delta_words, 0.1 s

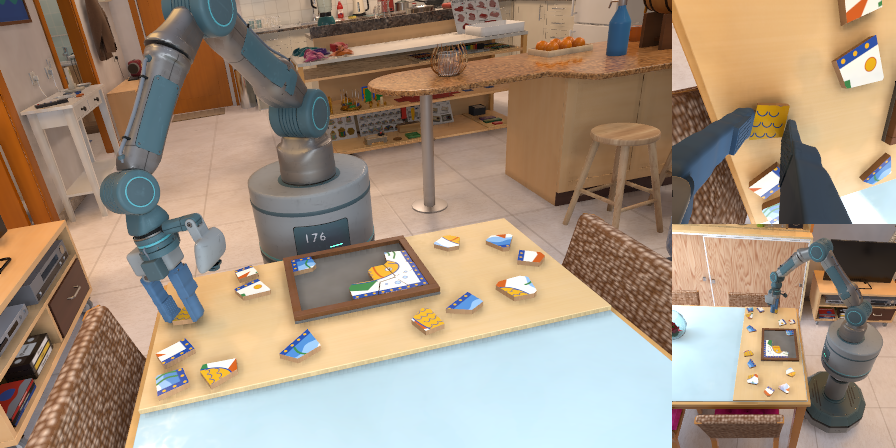R -324 513 750, 21 98 -5, 95 -22 -22, 37. Base. Camera 1295, -5 43 90, 99 11 0

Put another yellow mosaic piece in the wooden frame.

R right 1 up 14 tipaway 0 close 5 B500500500
